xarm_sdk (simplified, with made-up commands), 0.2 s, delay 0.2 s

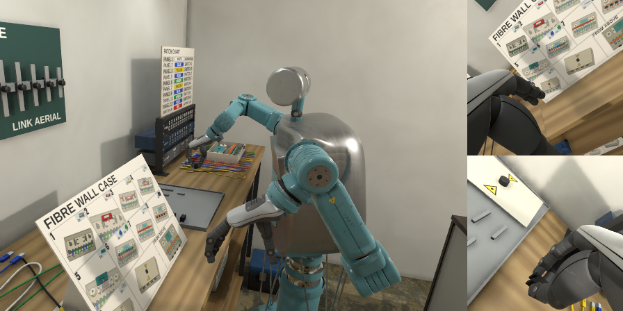R 460 -226 104, 1 -1 -100, 99 -14 1, 9, tips 16 34 124, 22 57 125, 4 58 126. L 271 541 199, 0 0 -100, -100 0 0, 96, tips 15 12 123, 21 -106 124, 4 -106 125. Base. Camera 305 1091 574, 0 -95 -30, -100 -3 8
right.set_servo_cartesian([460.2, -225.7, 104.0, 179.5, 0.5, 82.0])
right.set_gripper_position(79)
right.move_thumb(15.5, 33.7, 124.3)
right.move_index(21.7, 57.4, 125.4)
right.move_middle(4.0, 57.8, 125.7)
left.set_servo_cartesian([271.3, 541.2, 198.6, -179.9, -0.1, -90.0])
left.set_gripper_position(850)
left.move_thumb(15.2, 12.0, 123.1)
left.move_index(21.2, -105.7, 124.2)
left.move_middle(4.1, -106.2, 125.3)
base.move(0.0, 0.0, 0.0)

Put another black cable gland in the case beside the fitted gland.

right.set_servo_cartesian([451.5, -327.6, 104.0, 179.5, 0.7, 81.9])
right.set_gripper_position(0)
right.move_thumb(17.2, 49.6, 119.3)
right.move_index(20.7, 46.6, 121.5)
right.move_middle(3.9, 52.9, 122.5)
left.set_servo_cartesian([271.4, 541.2, 198.6, -180.0, 0.0, -90.0])
base.move(0.0, 0.1, 0.0)
